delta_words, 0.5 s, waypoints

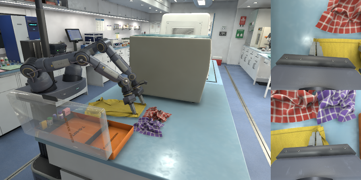R 2 553 1057, 35 89 -31, -38 -17 -91, 3. L 69 552 1220, 40 90 -17, -38 -1 -92, 2. Base. Camera 579, 1 34 94, 100 -2 0

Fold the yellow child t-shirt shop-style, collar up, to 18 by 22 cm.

R right 0 tipaway 0 open 15 L close 1 B500500500
